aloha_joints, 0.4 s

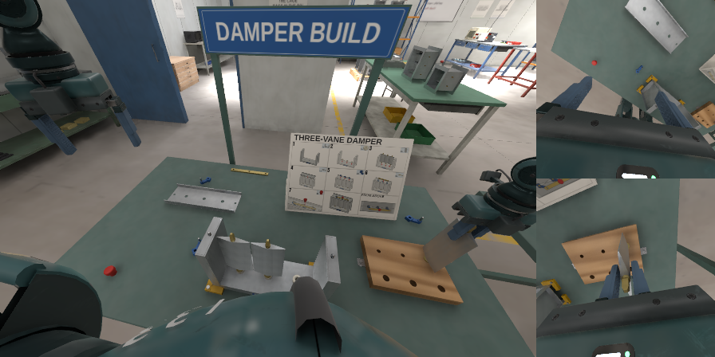R joints 91 74 -99 98 89 -82 24, 437 -417 166, 0 0 -100, 0 -100 0, 20. L joints 149 76 -124 106 109 -109 54, 361 407 384, 0 0 -100, 43 -90 0, 110. Torso joints 480. Base. Head 11 42. Camera 111 16 574, 73 14 -67, 19 -98 0
[2.593, 1.331, -2.157, 1.844, 1.902, -1.909, 0.943, 1.00, 1.591, 1.284, -1.724, 1.705, 1.558, -1.436, 0.425, 0.19, 0.480, 0.000, 0.000, 0.000, 0.188, 0.733]

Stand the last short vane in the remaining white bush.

[2.593, 1.331, -2.157, 1.844, 1.902, -1.909, 0.943, 1.00, 1.596, 1.285, -1.720, 1.707, 1.560, -1.444, 0.425, 0.00, 0.480, 0.000, 0.000, 0.000, 0.188, 0.732]
